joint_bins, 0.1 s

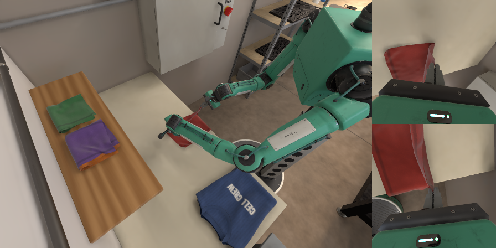R joints 12 4 -40 97 -14 -83 -13, 557 -47 908, 52 -10 -85, 67 -57 48, 2. L joints 50 28 -66 62 81 -53 66, 717 157 909, 20 -48 -85, 66 -57 48, 2. Torso joints 847. Base. Camera 569 742 1776, 6 -58 -81, -98 -18 5

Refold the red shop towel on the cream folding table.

125 127 124 127 120 131 132 2 122 132 131 132 131 133 122 12 128 128 128 128
